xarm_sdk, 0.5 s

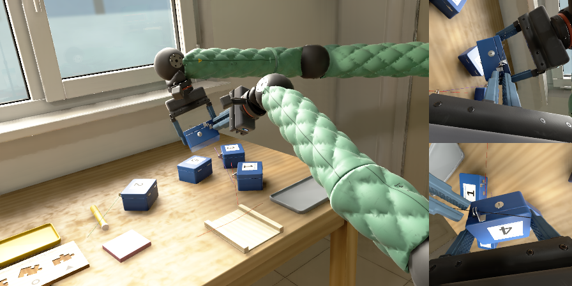R 916 149 148, -32 1 -95, 83 48 -28, 90. L 857 164 182, 79 -39 -46, 11 -66 74, 9. Camera 590 1049 448, 29 -90 -33, -96 -27 -9
right.set_servo_cartesian([916.2, 149.3, 148.1, -163.7, -9.7, 117.3])
right.set_gripper_position(693)
left.set_servo_cartesian([856.9, 163.7, 182.1, 121.9, -28.7, 47.0])
left.set_gripper_position(69)

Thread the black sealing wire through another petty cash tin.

right.set_servo_cartesian([916.2, 149.1, 148.6, -163.7, -9.7, 117.3])
right.set_gripper_position(614)
left.set_servo_cartesian([855.1, 164.2, 183.5, 121.8, -28.8, 47.0])
left.set_gripper_position(62)
